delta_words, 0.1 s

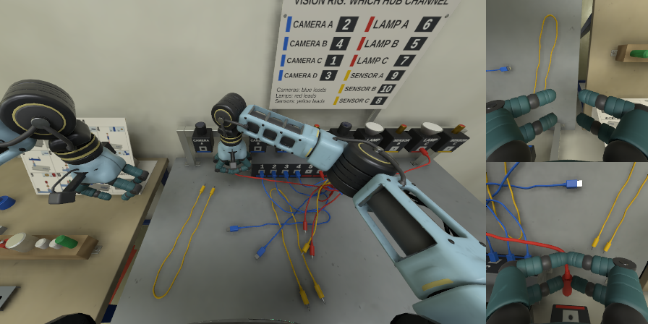R -31 420 352, 0 100 0, -99 0 -10, 0, tips 19 -5 107, 19 5 107, -19 11 107, -19 -11 107. L -286 339 212, 0 100 -1, -100 0 0, 25, tips 19 21 109, 19 -21 109, -19 -21 109, -19 21 109. Base. Head 0 47. Camera 575, 0 73 68, 100 0 0

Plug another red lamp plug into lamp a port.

R left 6 down 1 away 4 cw 1t500511491i500485486m500483486r500517486 L right 0 open 1t500500500i500500500m500500500r500500499 B500500500
